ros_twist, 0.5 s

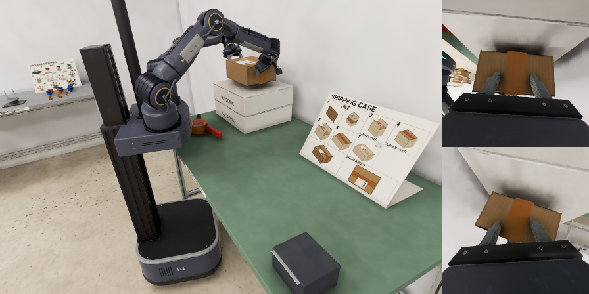R 600 169 313, 6 80 -60, -88 -25 -41, 66. L 522 457 314, 20 -74 -64, 96 27 -1, 66. Base. Camera 192 -1168 621, 9 87 -48, 98 -15 -9

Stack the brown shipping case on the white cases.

right_twist: {linear: {x: 0.000, y: 0.003, z: 0.002}, angular: {x: 0.00, y: -0.01, z: 0.00}}
right_gripper: {position: 0.066}
left_twist: {linear: {x: 0.000, y: 0.003, z: 0.001}, angular: {x: 0.00, y: 0.00, z: 0.01}}
left_gripper: {position: 0.066}
cmd_vel: {linear: {x: 0.000, y: 0.000}, angular: {z: 0.000}}
